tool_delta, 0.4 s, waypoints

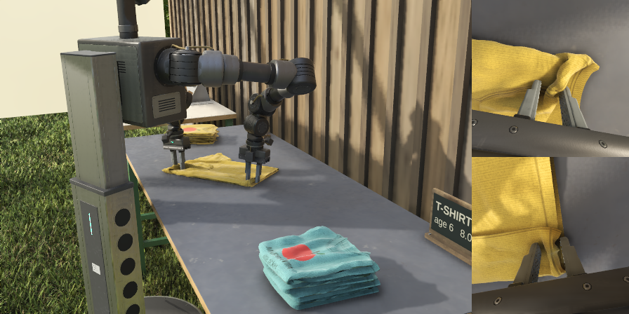R 43 653 1857, -9 100 0, 87 8 -49, 30. L -258 650 2030, 5 100 -6, -82 8 57, 29. Base. Camera 673, -1 29 96, 100 3 0

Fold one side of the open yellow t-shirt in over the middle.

R500493500500501500489 L500492501500500500489 B500500500
